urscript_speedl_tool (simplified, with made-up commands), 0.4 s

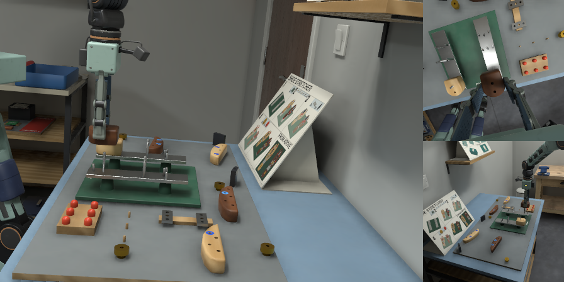R -215 263 1057, 0 100 1, 8 1 -100, 54. Base. Camera 1229, 3 25 97, 99 -10 0

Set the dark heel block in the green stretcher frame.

speedl(in_tool([0.000, 0.008, 0.026, 0.01, 0.00, 0.00]), a=5)
rq_move(176)
set_base([0.000, 0.000, 0.000])
